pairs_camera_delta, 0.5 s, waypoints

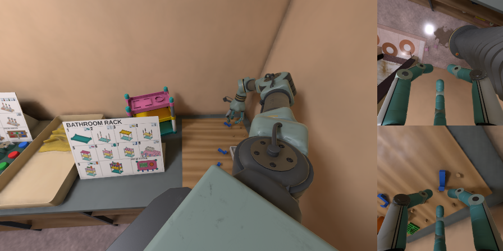R 290 -37 875, -7 77 63, 94 -16 30, 36, tips 0 -26 147, 23 13 147, -23 13 147. L -421 325 122, 0 70 72, 65 -54 53, 34, tips 0 25 146, 21 -12 147, -21 -13 147. Base. Head -49 46. Camera 676, 0 -70 -72

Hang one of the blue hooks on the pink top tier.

R: position x=-2 y=+31 z=+36 rotation rx=-0.2 ry=+0.4 rz=+0.3 grip=-1 thumb thumb_x=+0 thumb_y=-1 thumb_z=+0 index index_x=+0 index_y=+0 index_z=+0 middle middle_x=+0 middle_y=+0 middle_z=+0 | L: position x=+0 y=+0 z=+0 thumb thumb_x=+0 thumb_y=+0 thumb_z=+0 index index_x=+0 index_y=+0 index_z=+0 middle middle_x=+0 middle_y=+0 middle_z=+0 | base forward=+0 left=+0 turn_left=+0.0 | head pan=+0.1 tilt=+0.0
